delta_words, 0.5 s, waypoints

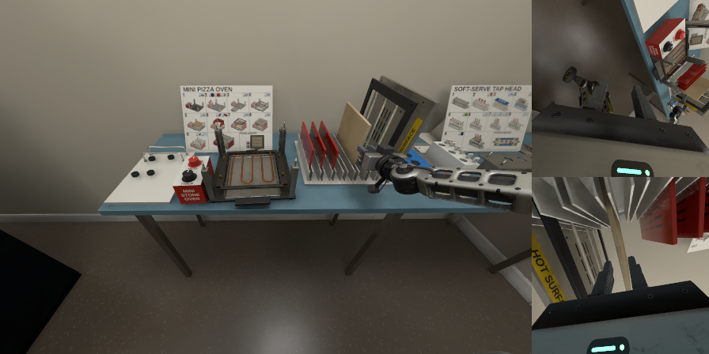R 351 343 528, 0 21 98, -100 0 0, 28. L -450 210 139, 35 86 36, 65 -50 57, 43. Base. Head -8 42. Camera 1345, 0 67 74, 100 0 0

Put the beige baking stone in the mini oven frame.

R left 1 down 17 away 87 B500500500 E500499
